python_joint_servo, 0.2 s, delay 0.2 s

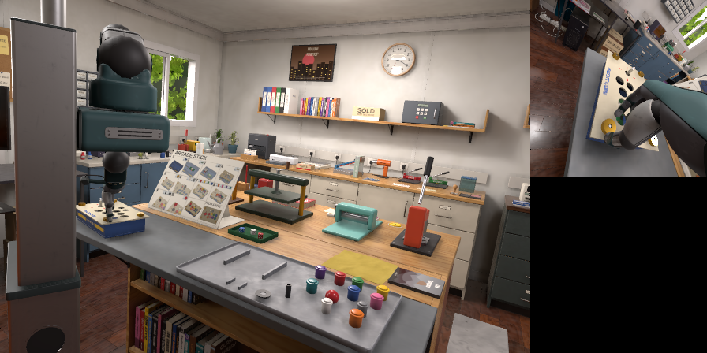R joints -80 68 125 -50 0, 113 398 76, 0 0 -100, 17 99 0, 20, tips 11 21 124, 15 68 125, 6 43 74. Torso joints 860. Base. Camera -137 -837 452, 58 80 -16, 82 -57 9
arm.servo_j([-1.401, 1.179, 2.183, -0.868, -0.002])
arm.gripper.move(0.020)
arm.move_thumb(0.011, 0.021, 0.124)
arm.move_index(0.015, 0.068, 0.125)
arm.move_middle(0.006, 0.043, 0.074)
torso.move(0.860)
base.move(0.000, 0.000, 0.000)

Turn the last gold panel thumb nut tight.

arm.servo_j([-1.446, 1.184, 2.206, -0.902, -0.003])
arm.gripper.move(0.014)
arm.move_thumb(0.017, 0.027, 0.125)
arm.move_index(0.015, 0.069, 0.125)
base.move(0.000, 0.000, 0.001)
